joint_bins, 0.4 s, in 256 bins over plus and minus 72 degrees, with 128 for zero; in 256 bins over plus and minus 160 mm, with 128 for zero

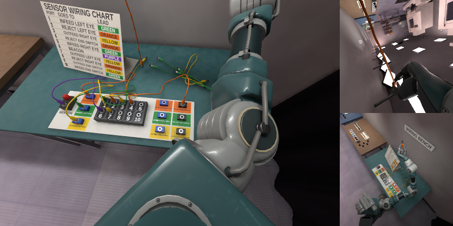R joints 106 62 -44 85 -70 37 53, 555 -308 741, 82 -3 58, 12 99 -12, 3, tips 13 34 124, 16 58 125, 6 45 63, -10 43 56, -22 42 51. Torso joints 680. Base. Head -44 64. Camera 98 -48 520, 31 -30 -90, -70 -72 0

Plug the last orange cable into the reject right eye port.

101 149 129 158 131 103 128 0 128 129 127 128 127 127 128 128 128 128 128 128 128 128 128 128 128 128 128 128 128
